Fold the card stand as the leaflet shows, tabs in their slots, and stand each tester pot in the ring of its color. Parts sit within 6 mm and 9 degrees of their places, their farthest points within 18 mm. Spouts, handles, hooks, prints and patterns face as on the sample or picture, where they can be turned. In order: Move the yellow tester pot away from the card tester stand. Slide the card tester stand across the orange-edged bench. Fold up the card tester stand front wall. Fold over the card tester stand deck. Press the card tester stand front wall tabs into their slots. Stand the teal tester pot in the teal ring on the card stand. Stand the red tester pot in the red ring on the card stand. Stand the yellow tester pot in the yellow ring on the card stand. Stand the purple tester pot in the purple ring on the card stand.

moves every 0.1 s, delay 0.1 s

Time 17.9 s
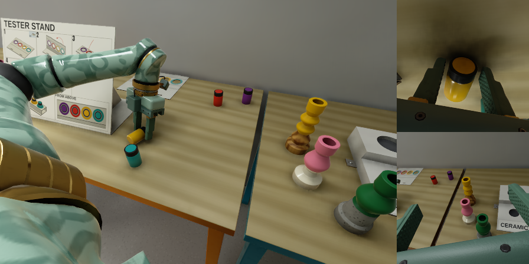C541 R570503261503531595600496498110e614530175 L457596355479594473577500436044e406543331 E549541

L501500501488500511500
L501499501489500510500
L501499501492500507500e519489511
L500500500495500505500
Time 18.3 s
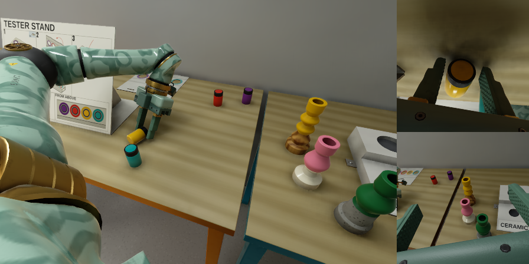C541 R570503261503531595600496498110e614530175 L457596356465584458577500437044e417538339 E549541

L499499500497500502500
hold
hold
L500499499501500500484
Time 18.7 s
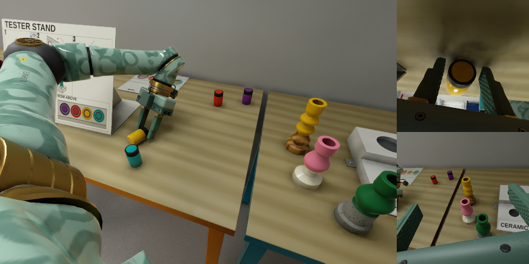C541 R570504261503531595600496498110e614531174 L457596356463581454577500437044e421536341 E549541

hold
L500500500
hold
hold
L500500500500501500494
